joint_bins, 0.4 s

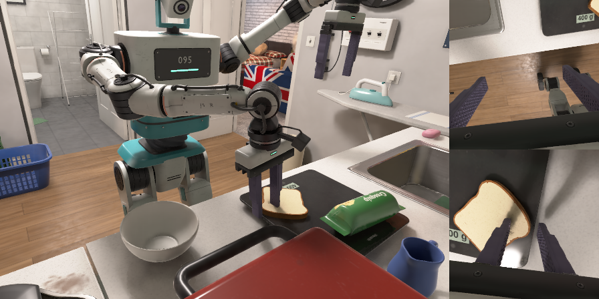R joints 84 6 -72 47 80 -91 38, 610 -44 42, 2 15 -99, 1 -99 -15, 45. L joints 142 39 -126 73 -54 103 -155, 481 315 305, 0 0 -100, 0 -100 0, 128. Torso joints 377. Camera 996 -478 438, -72 56 -41, 59 80 6

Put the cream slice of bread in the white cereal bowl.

111 160 150 146 147 138 109 90 128 128 128 128 128 128 128 255 128
